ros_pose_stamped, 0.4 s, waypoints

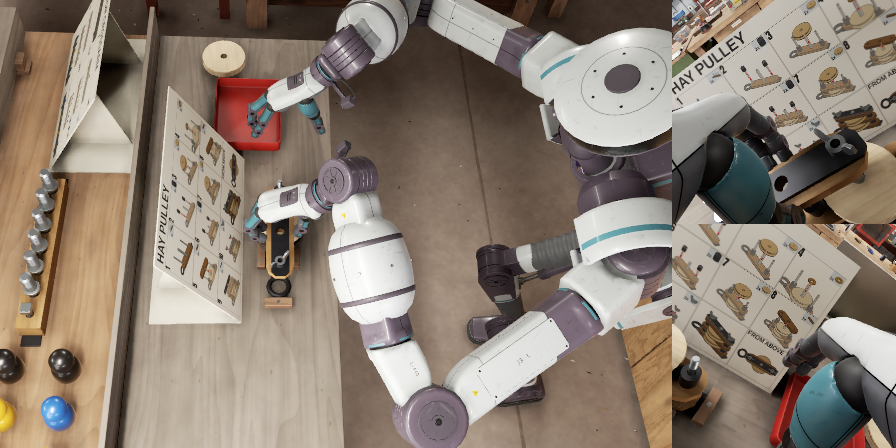R 734 -192 157, -1 0 -100, 100 0 -1, 119, tips 21 -14 152, 34 130 154, 9 130 155. L 750 74 162, 0 0 -100, -100 0 0, 49, tips 22 -24 153, 34 -94 155, 9 -94 155. Base. Camera 779 853 1507, -9 -51 -86, -100 4 8
right_pose: {position: {x: 0.7340, y: -0.1920, z: 0.1565}, orientation: {x: -0.706, y: -0.708, z: 0.002, w: 0.003}}
right_gripper: {position: 0.1190}
right_thumb: {thumb_x: 0.0210, thumb_y: -0.0137, thumb_z: 0.1517}
right_index: {index_x: 0.0338, index_y: 0.1296, index_z: 0.1538}
right_middle: {middle_x: 0.0093, middle_y: 0.1300, middle_z: 0.1548}
left_pose: {position: {x: 0.7503, y: 0.0739, z: 0.1622}, orientation: {x: 0.707, y: -0.707, z: -0.001, w: 0.000}}
left_gripper: {position: 0.0494}
left_thumb: {thumb_x: 0.0219, thumb_y: -0.0240, thumb_z: 0.1531}
left_index: {index_x: 0.0337, index_y: -0.0938, index_z: 0.1546}
left_middle: {middle_x: 0.0089, middle_y: -0.0938, middle_z: 0.1548}
base: {forward: 0.0000, left: 0.0000, turn_left: 0.000}

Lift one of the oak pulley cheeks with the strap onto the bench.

right_pose: {position: {x: 0.7439, y: -0.0592, z: 0.1530}, orientation: {x: -0.706, y: -0.708, z: 0.003, w: 0.002}}
right_thumb: {thumb_x: 0.0210, thumb_y: -0.0140, thumb_z: 0.1522}
right_index: {index_x: 0.0339, index_y: 0.1293, index_z: 0.1537}
right_middle: {middle_x: 0.0093, middle_y: 0.1303, middle_z: 0.1548}
left_pose: {position: {x: 0.7492, y: 0.2187, z: 0.1445}, orientation: {x: 0.710, y: -0.705, z: 0.000, w: 0.001}}
left_gripper: {position: 0.0349}
left_thumb: {thumb_x: 0.0255, thumb_y: -0.0628, thumb_z: 0.1411}
left_index: {index_x: 0.0318, index_y: -0.0730, index_z: 0.1504}
left_middle: {middle_x: 0.0081, middle_y: -0.0731, middle_z: 0.1486}
base: {forward: 0.0001, left: -0.0001, turn_left: 0.000}
